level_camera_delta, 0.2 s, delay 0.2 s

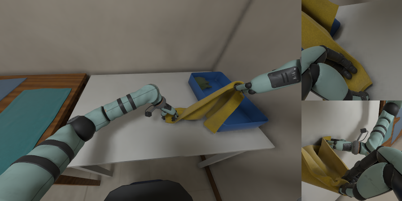R 285 202 234, 15 71 69, -94 32 -13, 0, tips 12 29 105, 18 42 105, 6 42 106. L 106 480 285, 5 100 0, -99 5 13, 34, tips 13 -16 105, 17 -63 105, 3 -62 105. Base. Head -6 37. Camera 494, 1 76 65, 100 -2 0

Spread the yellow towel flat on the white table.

R500500501500500500499t503523492i498485493m498491495 L504501500500500500488t500493500i500506500m500507500 B500500500
